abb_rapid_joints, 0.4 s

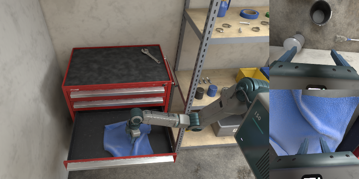R joints 16 19 90 22 -96 -15, 587 -373 712, 16 5 -99, -27 96 0, 35. L joints 48 0 68 0 -116 0, 724 240 871, 0 0 -100, 0 100 0, 110. Torso joints 704. Camera 615 338 1779, -6 -74 -68, -100 8 0
T_ROB_R: MoveAbsJ [16.4,19.3,89.6,22.1,-96.4,-15.1], vmax, fine, tool0;
T_ROB_R: g_MoveTo 35.3;
T_ROB_L: MoveAbsJ [47.9,0.0,67.7,0.0,-115.6,0.0], vmax, fine, tool0;
T_ROB_L: g_MoveTo 110.0;
Set_torso [703.5];

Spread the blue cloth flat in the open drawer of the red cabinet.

T_ROB_R: MoveAbsJ [26.5,20.0,75.0,18.6,-92.0,-1.7], vmax, fine, tool0;
